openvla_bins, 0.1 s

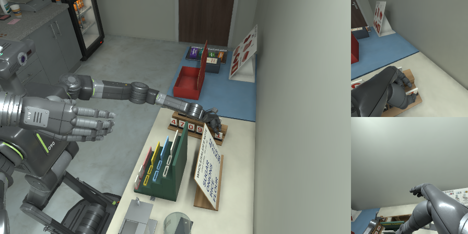R -193 -15 558, 40 -6 91, 88 31 -37, 96, tips 15 -12 123, 21 106 124, 4 106 125, -13 107 122, -28 104 102. L 242 78 1380, 43 84 32, -47 52 -71, 8, tips 15 -30 124, 15 -63 126, 6 -43 74, -10 -40 66, -22 -39 59. Base. Camera 1106, -1 -72 -70

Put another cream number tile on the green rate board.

128 128 128 128 128 128 255 128 128 128 128 128 128 128 128 128 128 128 128 128 128 128 129 131 130 128 128 128 14 128 126 128 128 131 128 128 128 128 128 128 128 128 128 128 128 128 128
